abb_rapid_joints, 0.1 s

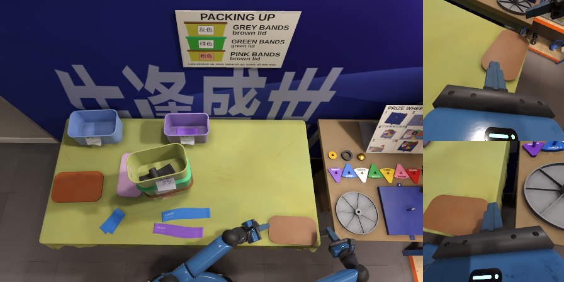R joints 69 36 51 57 -85 91, 458 -688 832, 80 23 -55, 28 -96 0, 0. L joints -52 31 60 27 -35 148, 474 -388 834, 29 -81 -51, -94 -34 0, 0. Torso joints 611. Base. Camera 332 -127 2247, 38 1 -93, 2 -100 0
T_ROB_R: MoveAbsJ [69.2,36.4,51.5,56.5,-84.9,90.7], vmax, fine, tool0;
T_ROB_R: g_MoveTo 0.0;
T_ROB_L: MoveAbsJ [-52.2,30.8,59.7,26.9,-35.4,148.5], vmax, fine, tool0;
T_ROB_L: g_MoveTo 0.0;
Set_torso [610.8];
Set_base [0.0,0.0,0.0];

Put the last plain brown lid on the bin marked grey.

T_ROB_R: MoveAbsJ [69.1,36.1,53.3,56.4,-85.8,92.1], vmax, fine, tool0;
T_ROB_L: MoveAbsJ [-52.2,30.6,61.5,26.0,-36.9,149.6], vmax, fine, tool0;
Set_torso [586.6];
Set_base [0.0,0.1,0.0];
